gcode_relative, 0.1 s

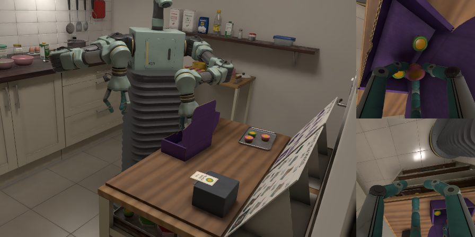R 458 -272 991, 0 0 -100, 0 100 0, 42, tips 0 -29 147, 25 14 147, -25 15 147. L 596 21 911, 19 18 -97, -8 98 16, 35, tips 0 25 146, 22 -12 146, -23 -13 146. Base. Camera 1695 -468 1454, -87 33 -37, 32 94 8

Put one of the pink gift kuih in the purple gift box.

T2 G91 G1 X0.3 Y0.0 Z-11.3 A0.0 B0.0 C0.0 S19.8
